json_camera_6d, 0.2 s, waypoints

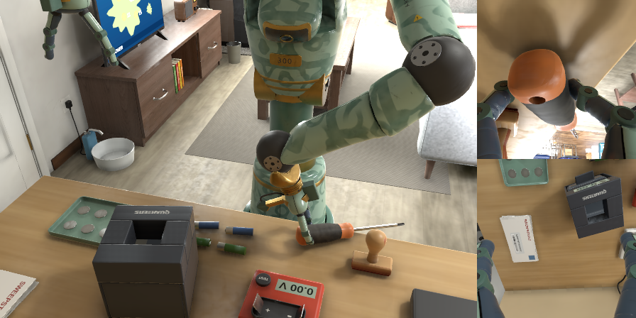R -209 -136 594, 3 83 55, 95 14 -27, 83, tips 0 -50 96, 0 49 97. L 125 126 784, 37 79 48, 10 -55 83, 22, tips 0 11 95, 0 -22 96. Camera 556, -3 -84 -55
{"right": {"position": [-0.209, -0.136, 0.594], "rotation": [0.302, -0.532, 0.791, 0.953, 0.143, -0.268], "gripper": 0.083, "thumb": [0.000, -0.050, 0.096], "index": [0.000, 0.049, 0.097]}, "left": {"position": [0.125, 0.126, 0.784], "rotation": [-0.924, 0.257, 0.284, 0.102, -0.551, 0.828], "gripper": 0.022, "thumb": [0.000, 0.011, 0.095], "index": [0.000, -0.022, 0.096]}}

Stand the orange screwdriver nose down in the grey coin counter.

{"right": {"position": [-0.209, -0.136, 0.594], "rotation": [0.302, -0.531, 0.792, 0.953, 0.144, -0.267], "gripper": 0.083, "thumb": [0.000, -0.049, 0.096], "index": [0.000, 0.049, 0.097]}, "left": {"position": [0.125, 0.126, 0.783], "rotation": [-0.924, 0.257, 0.285, 0.103, -0.551, 0.828], "gripper": 0.006, "thumb": [0.000, -0.020, 0.069], "index": [0.000, 0.024, 0.049]}}
